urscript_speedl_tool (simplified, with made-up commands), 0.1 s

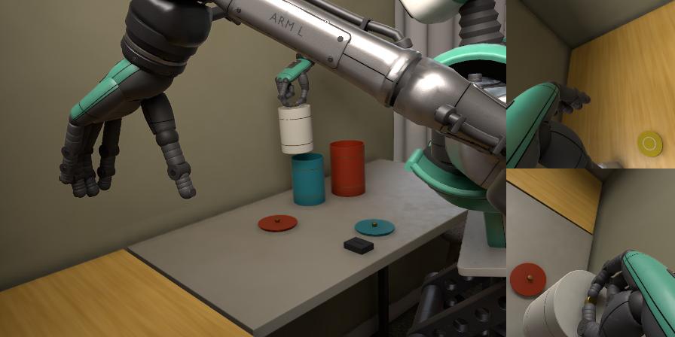R 98 178 1301, -4 100 -1, -87 -4 -49, 1, tips 18 35 107, 19 57 109, 6 45 63, -10 43 56, -22 42 51. L -130 131 468, 1 100 0, 89 -1 -46, 96, tips 15 12 123, 21 -106 124, 4 -106 125, -13 -107 122, -28 -104 102. Base. Camera 477, -2 26 97, 100 8 0

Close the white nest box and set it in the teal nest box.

right: speedl(in_tool([-0.075, -0.138, -0.011, 0.00, 0.00, 0.00]), a=5)
right: rq_move(255)
right: set_thumb([0.000, 0.000, 0.000])
right: set_index([0.000, 0.000, 0.000])
right: set_middle([0.000, 0.000, 0.000])
right: set_ring([0.000, 0.000, 0.000])
right: set_little([0.000, 0.000, 0.000])
left: speedl(in_tool([0.000, 0.000, 0.000, 0.00, 0.00, 0.00]), a=5)
left: rq_move(0)
left: set_thumb([0.000, 0.000, 0.000])
left: set_index([0.000, 0.000, 0.000])
left: set_middle([0.000, 0.000, 0.000])
left: set_ring([0.000, 0.000, 0.000])
left: set_little([0.000, 0.000, 0.000])
set_base([0.000, 0.000, 0.00])
